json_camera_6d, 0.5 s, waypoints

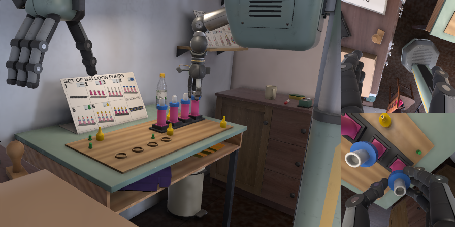R 115 -81 1383, -4 96 27, -10 -27 96, 38, tips 0 -26 144, 23 18 145, 0 29 146, -23 19 145. L -188 -72 518, -5 96 26, 47 -21 86, 126, tips 0 76 145, 23 -74 147, 0 -74 147, -23 -74 147. Base. Camera 398, 5 -96 -26
{"right": {"position": [0.115, -0.081, 1.383], "rotation": [-0.995, -0.015, -0.103, -0.095, -0.270, 0.958], "gripper": 0.038, "thumb": [0.000, -0.026, 0.144], "index": [0.023, 0.018, 0.145], "middle": [0.000, 0.029, 0.146], "ring": [-0.023, 0.019, 0.145]}, "left": {"position": [-0.188, -0.072, 0.518], "rotation": [-0.882, -0.162, 0.442, 0.468, -0.211, 0.858], "gripper": 0.126, "thumb": [0.000, 0.076, 0.145], "index": [0.023, -0.074, 0.147], "middle": [0.000, -0.074, 0.147], "ring": [-0.023, -0.074, 0.147]}, "base": [0.000, 0.000, 0.000]}

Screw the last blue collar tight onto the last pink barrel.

{"right": {"position": [0.116, -0.080, 1.385], "rotation": [-0.999, -0.029, -0.046, -0.036, -0.268, 0.963], "gripper": 0.050, "thumb": [0.000, -0.034, 0.144], "index": [0.023, 0.029, 0.146], "middle": [0.000, 0.036, 0.146], "ring": [-0.023, 0.029, 0.146]}, "left": {"position": [-0.188, -0.073, 0.518], "rotation": [-0.882, -0.162, 0.442, 0.468, -0.211, 0.858], "gripper": 0.126, "thumb": [0.000, 0.076, 0.145], "index": [0.023, -0.074, 0.147], "middle": [0.000, -0.074, 0.147], "ring": [-0.023, -0.074, 0.147]}, "base": [0.000, 0.000, 0.000]}
